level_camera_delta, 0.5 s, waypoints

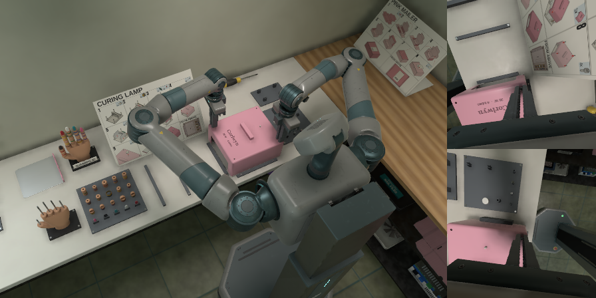R 291 1338 985, 0 100 0, 45 0 -89, 7. L 13 1339 1055, 0 100 0, -39 0 92, 8. Base. Camera 1464, 3 82 57, 100 -4 0

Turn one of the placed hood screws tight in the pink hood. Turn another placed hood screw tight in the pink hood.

R499500500500500500493 L500500500500500500492 B500500500
